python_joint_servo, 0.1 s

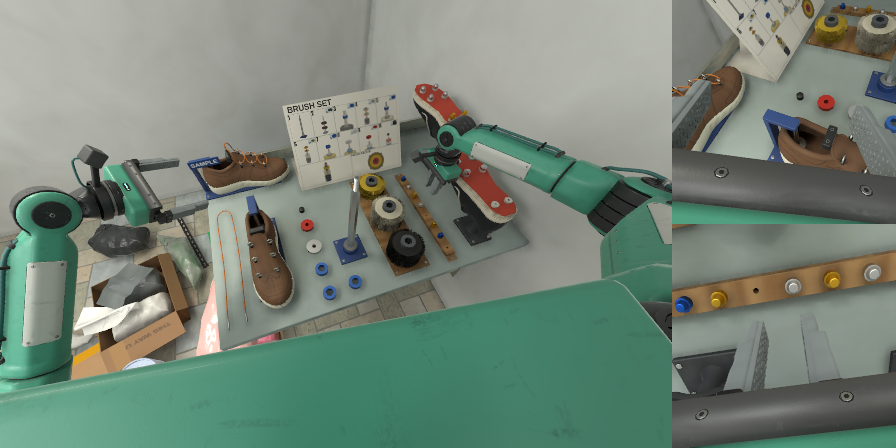R joints 56 53 -70 81 72 -79 107, 625 -418 129, 1 0 -100, 99 16 1, 27. L joints 10 35 2 124 74 -70 137, 550 231 353, 55 -71 -44, -83 -47 -29, 110. Torso joints 787. Base. Camera 124 -13 765, 54 -10 -83, -18 -98 0
right.servo_j([0.984, 0.931, -1.219, 1.417, 1.250, -1.381, 1.868])
right.gripper.move(0.027)
left.servo_j([0.182, 0.610, 0.034, 2.167, 1.284, -1.221, 2.385])
left.gripper.move(0.110)
torso.move(0.787)
base.move(0.000, 0.000, 0.000)

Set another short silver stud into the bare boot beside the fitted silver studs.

right.servo_j([0.940, 0.876, -1.226, 1.324, 1.221, -1.316, 1.832])
